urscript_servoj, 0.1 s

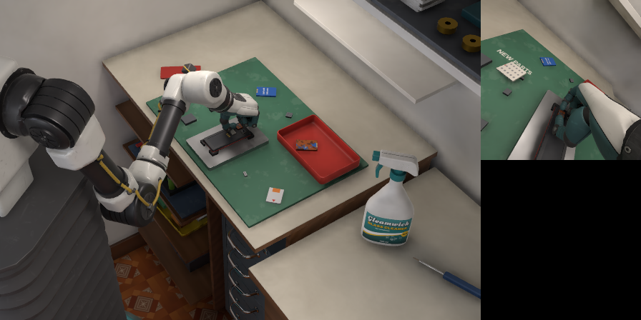R joints 11 8 100 -13 -80 36, 481 -334 922, 0 0 -100, 81 -59 0, 4, tips 18 33 106, 19 59 108, 6 44 71, -10 40 63, -21 39 57. Torso joints 442. Base. Camera -716 -800 2172, 64 25 -73, 35 -94 -1
servoj([0.1863, 0.1447, 1.7463, -0.2282, -1.4025, 0.6212])
rq_move(245)
set_thumb([0.018, 0.033, 0.106])
set_index([0.019, 0.059, 0.108])
set_middle([0.006, 0.044, 0.071])
set_ring([-0.010, 0.040, 0.063])
set_little([-0.021, 0.039, 0.057])
set_torso([0.442])
set_base([0.000, 0.000, 0.0000])

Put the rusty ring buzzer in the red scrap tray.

servoj([0.1859, 0.1463, 1.7547, -0.2263, -1.4115, 0.6189])
rq_move(255)
set_thumb([0.018, 0.037, 0.104])
set_index([0.019, 0.054, 0.106])
set_middle([0.006, 0.044, 0.069])
set_ring([-0.010, 0.040, 0.061])
set_little([-0.020, 0.040, 0.055])
